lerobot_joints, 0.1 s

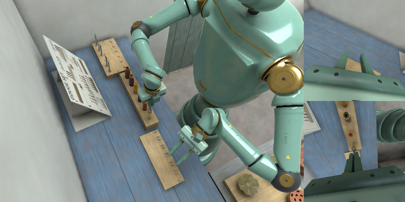R joints 69 15 -74 100 111 -127 35, 411 -18 948, -1 0 -100, -100 1 1, 3. L joints 45 55 -72 138 37 -113 -54, 437 246 964, 78 19 -60, 25 -97 1, 36. Torso joints 362. Base. Camera 688 425 1814, -28 -45 -85, -89 45 6
{"right_j1.pos": 68.8, "right_j2.pos": 14.5, "right_j3.pos": -74.3, "right_j4.pos": 100.0, "right_j5.pos": 111.5, "right_j6.pos": -127.4, "right_j7.pos": 35.2, "right_grip.pos": 3, "left_j1.pos": 44.7, "left_j2.pos": 55.3, "left_j3.pos": -72.0, "left_j4.pos": 138.0, "left_j5.pos": 36.6, "left_j6.pos": -113.1, "left_j7.pos": -54.2, "left_grip.pos": 33, "t1.pos": 361.8, "forward.pos": 0.0, "left.pos": 0.0, "turn_left.pos": 0.0}

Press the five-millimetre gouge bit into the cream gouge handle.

{"right_j1.pos": 69.7, "right_j2.pos": 14.5, "right_j3.pos": -74.9, "right_j4.pos": 99.9, "right_j5.pos": 112.6, "right_j6.pos": -127.7, "right_j7.pos": 35.8, "right_grip.pos": 0, "left_j1.pos": 44.7, "left_j2.pos": 55.3, "left_j3.pos": -71.9, "left_j4.pos": 138.2, "left_j5.pos": 36.7, "left_j6.pos": -113.3, "left_j7.pos": -54.1, "left_grip.pos": 33, "t1.pos": 361.4, "forward.pos": 0.1, "left.pos": 0.1, "turn_left.pos": 0.0}
